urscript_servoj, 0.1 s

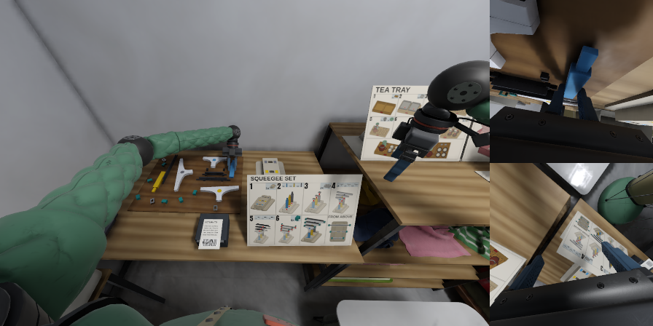R joints 106 79 -92 135 -78 97 2, 522 -375 383, 0 1 -100, -82 58 0, 110. L joints 73 26 -93 65 108 -104 45, 806 153 30, -66 -4 -75, 7 -100 -1, 25. Torso joints 696. Base. Camera 146 5 701, 73 8 -68, 11 -99 0
servoj([1.8527, 1.3735, -1.6076, 2.3478, -1.3682, 1.6942, 0.0289]) # right
rq_move(0) # right
servoj([1.2698, 0.4597, -1.6158, 1.1426, 1.8856, -1.8160, 0.7769]) # left
rq_move(198) # left
set_torso([0.696])
set_base([0.000, 0.000, 0.0000])

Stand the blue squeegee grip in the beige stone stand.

servoj([1.2844, 0.4686, -1.6153, 1.1785, 1.8655, -1.8169, 0.7605]) # left
rq_move(254) # left
set_base([0.000, 0.000, -0.0001])
